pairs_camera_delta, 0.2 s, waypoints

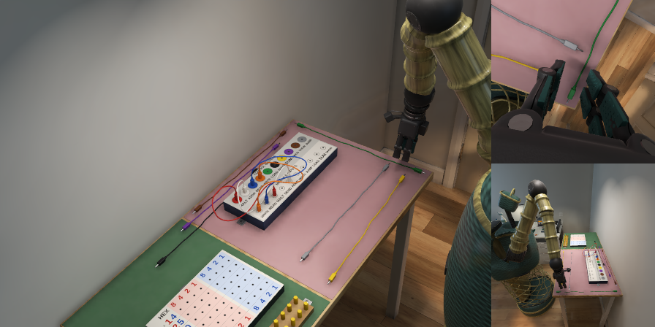R 509 -41 1812, 0 72 69, 52 -59 62, 36. Base. Camera 1270, -9 -76 -65

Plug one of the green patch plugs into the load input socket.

position x=+27 y=+19 z=+19 rotation rx=-2.3 ry=+6.1 rz=-0.4 | base forward=+0 left=+0 turn_left=+0.0
